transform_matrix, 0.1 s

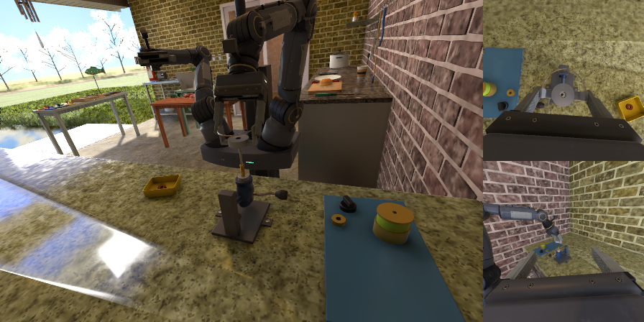R 283 -216 391, 62 78 -9, 79 -62 4, 110. L 547 205 230, 51 2 -86, 3 -100 0, 86. Base. Camera 968 417 385, -80 -40 -45, -40 91 -11
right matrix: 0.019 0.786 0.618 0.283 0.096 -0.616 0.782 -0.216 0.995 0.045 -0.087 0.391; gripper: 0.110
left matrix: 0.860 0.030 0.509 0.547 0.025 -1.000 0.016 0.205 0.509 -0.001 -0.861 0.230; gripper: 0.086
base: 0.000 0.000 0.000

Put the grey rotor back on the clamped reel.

right matrix: 0.019 0.786 0.618 0.283 0.097 -0.616 0.782 -0.216 0.995 0.045 -0.088 0.391
left matrix: 0.860 0.030 0.509 0.547 0.025 -1.000 0.017 0.205 0.509 -0.001 -0.861 0.225; gripper: 0.076
